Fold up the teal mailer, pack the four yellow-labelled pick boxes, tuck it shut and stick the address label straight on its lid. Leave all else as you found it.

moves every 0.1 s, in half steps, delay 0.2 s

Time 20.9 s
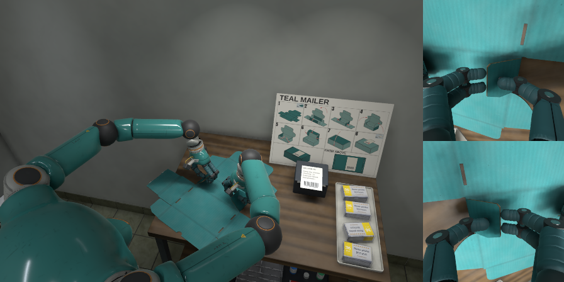C541 R507741446479596518427473563016t500485627i512518631m488518631e520675361 L481742468521596482427527562016t500514627i512482631m488482631e396674468

R498514501505500505500t500496503 Lt500504502
Lt500504502
Rt500497502
Rt500496502 Lt500504502
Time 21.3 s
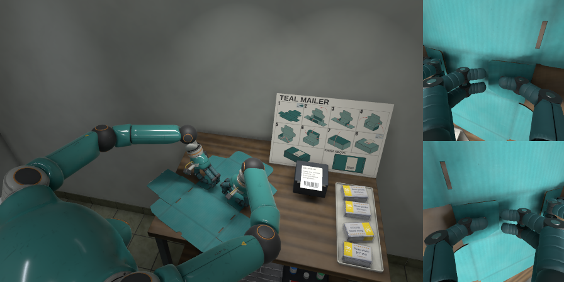C541 R505745447472593525430463561018t500483629i512518631m488518631e519680359 L483746466529593477429537560018t500516629i512482631m488482631e394680467

R502504500498500500500 L498504501500500502500
R505482497490500489500t500495501 L495482505507500512500t500504502
R511458490480500479500 L489458510517500523500t500504502
R526452477477500474500e500442518 L474452523523500526500
R540468462477500474500t500500499 L455470533522500528500t500501500
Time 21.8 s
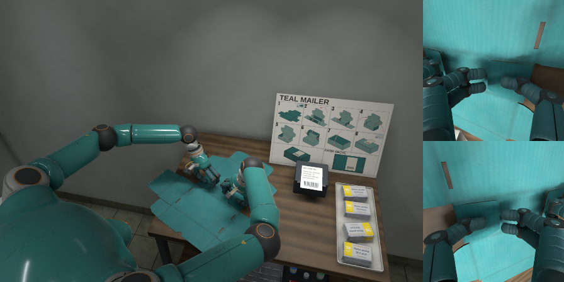C541 R505744447475594522429467562020t500481630i512518631m488518631e519679360 L482745467525594479428533561021t500519630i512482631m488482631e395678467

R539474456482500479500t500502499 L452476532517498523500t500498499e494462509
R524472456489500487500 L455470518511500513500
R501476445495500497500 L444474493t500498499
R476482429501500502500 L432484468498500500500
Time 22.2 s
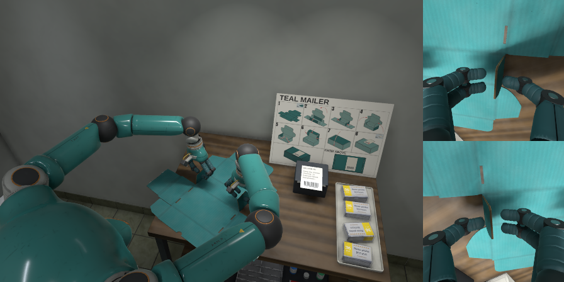C541 R513736440493600507425490565022t500479630i512518631m488518631e521669361 L474736473508600494424510564022t500521631i512482631m488482631e396669468

R464496416503500505500 L421498453495500497500
R461508411503500507500e533496419 L416508448495500495500
R460514409503500507500e527496420 L416514448495500495500
R460514409503500507500e523498419 L416514448495500497500
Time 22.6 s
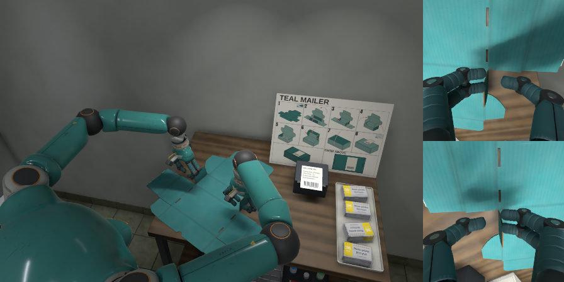C541 R510732425494600507425491565021t500480629i512518631m488518631e528666348 L460732468507600495424509565021t500519630i512482631m488482631e382665473

R460516409503500507500e519500420 L414516447493500496500
R462514415503500505500e513498427 L421514451
R475508447 L451508470496500499500
R492504482 L484504490
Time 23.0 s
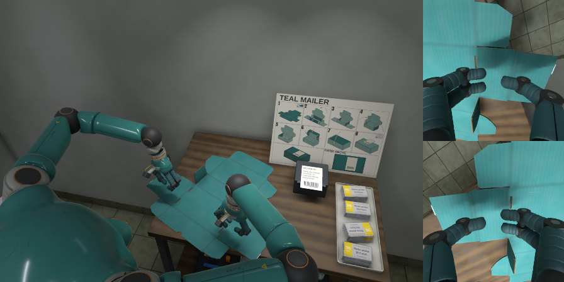C541 R501735405490599509425486565021t500480629i512518631m488518631e533665330 L442735456511599492424514564021t500519630i512482631m488482631e363665475

R502502500500500502500
hold
R500500500
R497506497 L497506495
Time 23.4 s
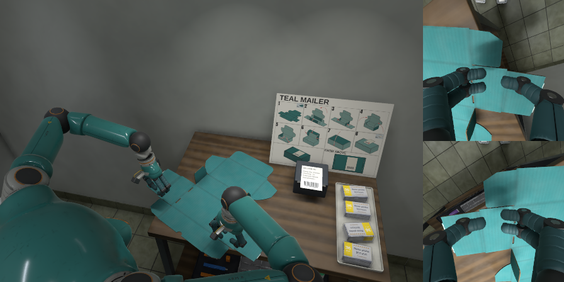C541 R498736398489599510426485565021t500480629i512518631m488518631e534665324 L435736452512599490424515564021t500519630i512482631m488482631e357664474

R483538484 L486538482
R472570471 L476568472
R478566479 L483564477
R489542493 L496542489
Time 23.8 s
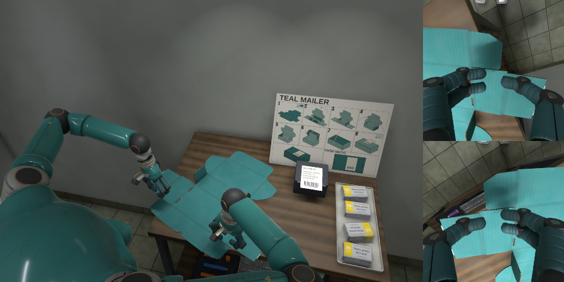C541 R497739397489599510426485565021t500480629i512518631m488518631e534667324 L434739450512599490424515564021t500519630i512482631m488482631e357666474

R490522506 L508522492
R487506511 L513506489
R490494508m500501501 L510496492e512494503
R492484506t500502500i500502502 L505484495i500497502
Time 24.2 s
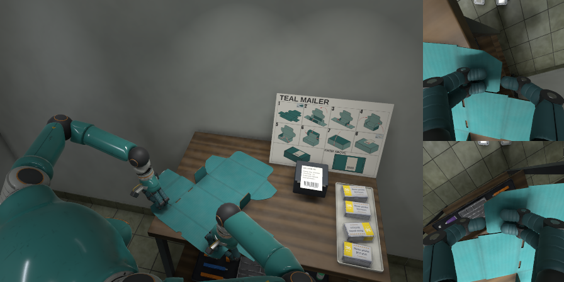C541 R493749394489599511426484565019t500480629i512517629m488517630e533672324 L433749447512599490425515564019t500519630i512484629m488483630e357671474

R492470508t500504499 L508470494t500497499
R487458511i500501500 L513458489500502498500t500496498i500499500
R477452521t500506498 L523452479
R464454531t500507497 L536454469t500493497
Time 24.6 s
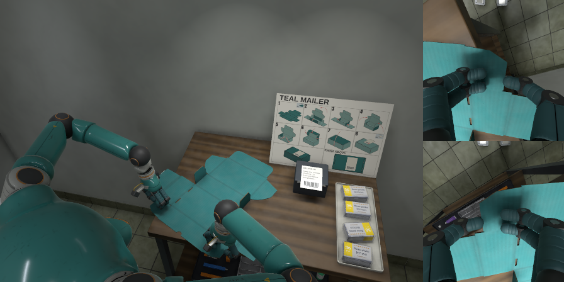C541 R492746395489599510426485565024t500477631i512518631m488518631e534671325 L434746446511599490424515564024t500523631i512482631m488482630e358669474

R449466544503498505500t500509497e491490555 L549466456497500497500t500491497i500501500
R441486552504498507500t500510498 L559484448493500494500t500490497
R443520550507498512500t500507500 L559520450488502489500t500492499
R455536543515500516500 L550536460487500485500t500496500
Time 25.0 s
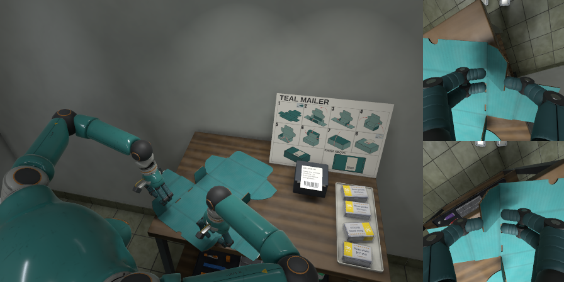C541 R486735401489599511426484565022t500479628i512518631m488518631e533667332 L440736441512599491425515564023t500521628i512482631m488482630e365666474

R465550529518500521500t500501500 L534550469484500480500t500499501
R477548517520500521500t500499501 L521548480483500477500t500501502
R490530508513500513500t500498502 L510530492487500485500t500503502
Rt500497502 L502510499t500503502
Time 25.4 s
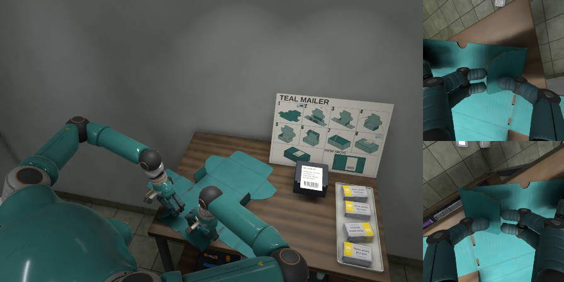C541 R475744410475595521429468562015t500486628i512518631m488518631e530678336 L451744431524595480428532562015t500514628i512482631m488482631e369678473

R500508502t500496502 Lt500504502
Rt500496502 Lt500504502
Rt500495502 Lt500505502
R502506500500500500500t500495503 L500504502500500500500
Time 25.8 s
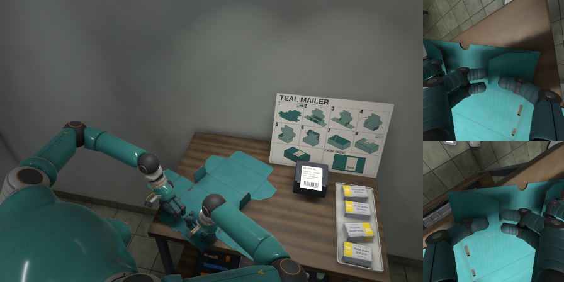C541 R474745411472593524430463561016t500485628i512518631m488518631e530679335 L452746430528593477429537560016t500515628i512482631m488482631e368678473

R502484499492500490500t500495503 L497484503508500510500t500505503
R507464496487500478500t500494503 L493464504519500517500t500506503e538460505
R511466490494502472500 L488466507527498508500
R515488481505504468500 L479488512533496499500
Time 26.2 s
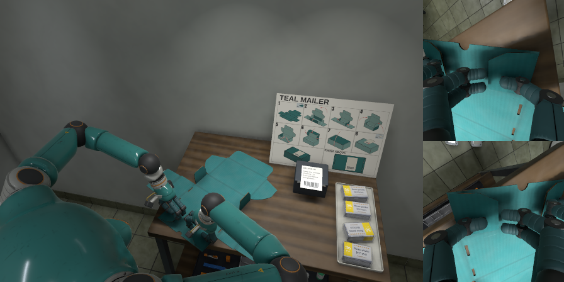C541 R474743411478595520428470562021t500480630i512518631m488518631e530676339 L452743431523595481427530562021t500519630i512482631m488482631e372675473

R518498477512504468500 L476500515534496494500
R519498480514504466500t500501500 L478498515535496492500t500500499
R517500479514504466500t500502499 L478500515535496492500t500499499
R517500481512504468500 L478500515535496492500t500498499
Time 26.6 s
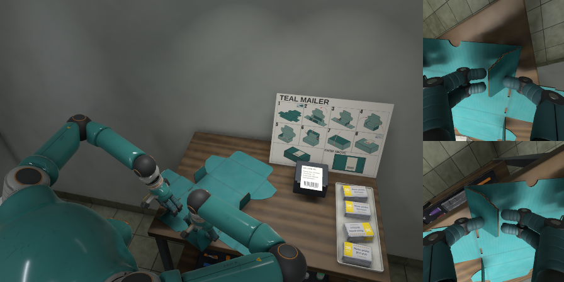C541 R477740408498597524424483563023t500478631i512518631m488518631e530673340 L448740433524597502426517565023t500522631i512482631m488482631e373672474

R517500481512506468500t500502499e494502517 L478502515533496491500t500497499
R517500481511504470500 L480502514532496493500
R509500488506502481500 L488500507519496496500
L496500501506498499500
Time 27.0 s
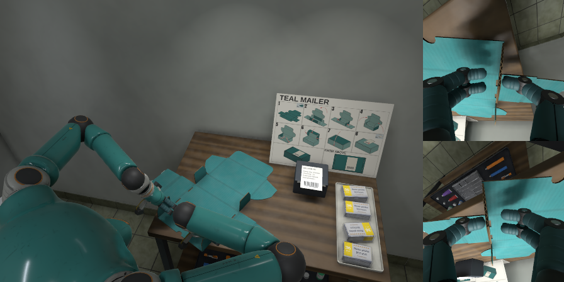C541 R483740403525591534424497565021t500480630i512518631m488518631e529673343 L443740438530591530425503566021t500520630i512482631m488482631e375674473

R500502500500500498500
hold
L500500500500500500500
hold
